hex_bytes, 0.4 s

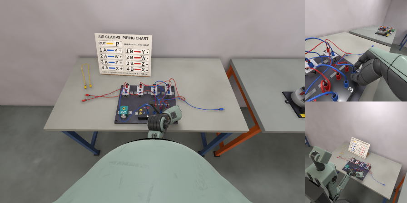R 97 738 422, -14 87 48, 94 -3 33, 0, tips 22 42 148, 27 68 150, 8 54 76, -13 52 68. Base. Head 0 56. Camera 812, 0 83 56, 100 0 0

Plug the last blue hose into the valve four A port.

7F3800809800800800FFF8248627B481179C7B0800800800800800800800800800800800
